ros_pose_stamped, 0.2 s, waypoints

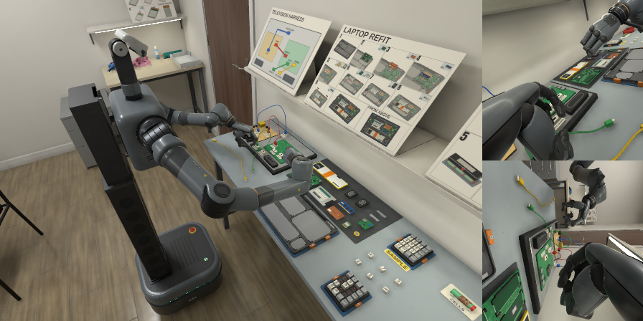R 604 -300 116, 71 30 -64, -23 95 19, 0, tips 13 47 105, 24 46 107, 6 44 75, -13 40 67. L 496 -51 86, -1 -36 -93, -87 47 -17, 10, tips 17 -28 108, 26 -64 109, 6 -44 74, -13 -40 67. Base. Camera -11 -1042 877, 33 71 -62, 89 -46 -6
right_pose: {position: {x: 0.6040, y: -0.3000, z: 0.1161}, orientation: {x: -0.070, y: 0.902, z: 0.135, w: 0.404}}
right_gripper: {position: 0.0000}
right_thumb: {thumb_x: 0.0133, thumb_y: 0.0468, thumb_z: 0.1053}
right_index: {index_x: 0.0239, index_y: 0.0461, index_z: 0.1067}
right_middle: {middle_x: 0.0056, middle_y: 0.0437, middle_z: 0.0746}
right_ring: {ring_x: -0.0131, ring_y: 0.0404, ring_z: 0.0669}
left_pose: {position: {x: 0.4960, y: -0.0507, z: 0.0861}, orientation: {x: 0.490, y: -0.852, z: 0.158, w: 0.097}}
left_gripper: {position: 0.0096}
left_thumb: {thumb_x: 0.0174, thumb_y: -0.0279, thumb_z: 0.1076}
left_index: {index_x: 0.0255, index_y: -0.0644, index_z: 0.1088}
left_middle: {middle_x: 0.0056, middle_y: -0.0438, middle_z: 0.0744}
left_ring: {ring_x: -0.0131, ring_y: -0.0405, ring_z: 0.0670}
base: {forward: 0.0000, left: 0.0000, turn_left: 0.000}

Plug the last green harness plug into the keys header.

right_pose: {position: {x: 0.6038, y: -0.2998, z: 0.1165}, orientation: {x: -0.070, y: 0.902, z: 0.135, w: 0.404}}
right_thumb: {thumb_x: 0.0169, thumb_y: 0.0421, thumb_z: 0.1072}
right_index: {index_x: 0.0237, index_y: 0.0503, index_z: 0.1083}
right_middle: {middle_x: 0.0056, middle_y: 0.0438, middle_z: 0.0742}
right_ring: {ring_x: -0.0131, ring_y: 0.0405, ring_z: 0.0669}
left_pose: {position: {x: 0.4993, y: -0.0775, z: 0.0759}, orientation: {x: 0.524, y: -0.827, z: 0.133, w: 0.157}}
left_gripper: {position: 0.0098}
left_thumb: {thumb_x: 0.0169, thumb_y: -0.0280, thumb_z: 0.1076}
left_index: {index_x: 0.0255, index_y: -0.0644, index_z: 0.1086}
left_middle: {middle_x: 0.0056, middle_y: -0.0438, middle_z: 0.0745}
left_ring: {ring_x: -0.0131, ring_y: -0.0405, ring_z: 0.0671}
